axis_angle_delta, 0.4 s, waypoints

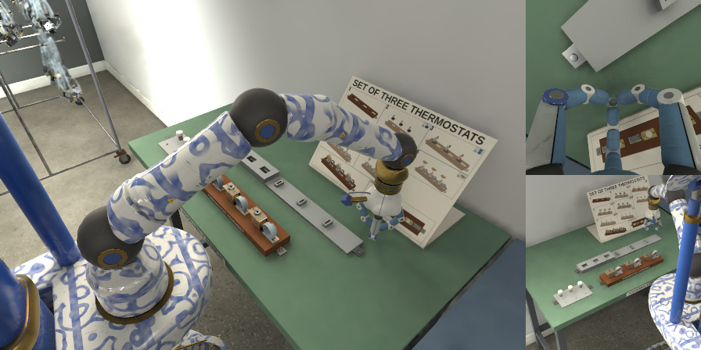R 634 -93 872, 1 0 -100, 79 61 1, 14, tips 0 -15 132, 13 7 132, -13 7 132. Base. Camera 124 -490 1559, 34 68 -65, 89 -46 -2

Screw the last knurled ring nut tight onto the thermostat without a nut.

position: -5.5 7.4 1.6; rotation: 0.00 0.01 1.00 34.0; gripper: 0.0; thumb: 0.0 0.2 -0.1; index: -0.4 -0.1 -0.3; middle: 0.4 -0.2 -0.2
base: 0.0 0.0 0.0
